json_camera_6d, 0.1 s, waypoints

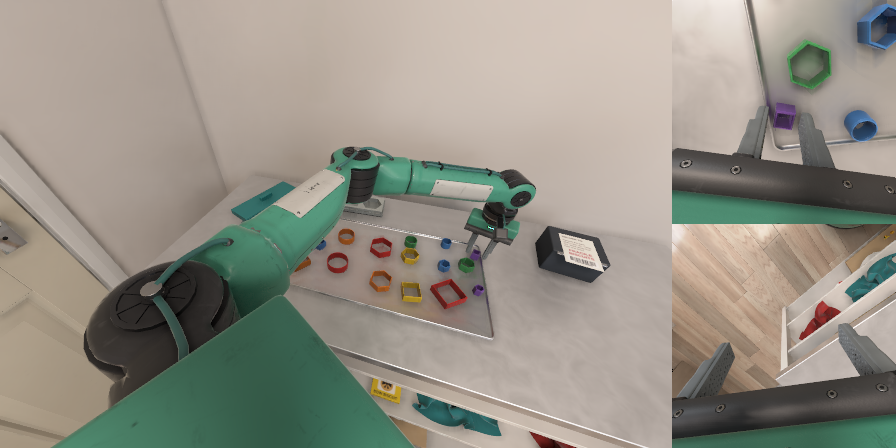R 577 320 63, 0 76 65, -67 -48 56, 110. L 403 78 705, 0 76 65, -82 -38 44, 32. Base. Head 48 41. Camera 551, 0 -76 -65
{"right": {"position": [0.577, 0.320, 0.063], "rotation": [-0.742, 0.439, -0.507, -0.670, -0.485, 0.562], "gripper": 0.110}, "left": {"position": [0.403, 0.078, 0.705], "rotation": [-0.577, 0.532, -0.620, -0.817, -0.377, 0.437], "gripper": 0.032}, "base": [0.000, 0.000, 0.000], "head": [0.836, 0.712]}

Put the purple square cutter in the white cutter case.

{"right": {"position": [0.576, 0.320, 0.062], "rotation": [-0.742, 0.440, -0.506, -0.670, -0.484, 0.562], "gripper": 0.110}, "left": {"position": [0.403, 0.077, 0.705], "rotation": [-0.577, 0.532, -0.620, -0.817, -0.377, 0.437], "gripper": 0.015}, "base": [0.000, 0.000, -0.001], "head": [0.822, 0.712]}
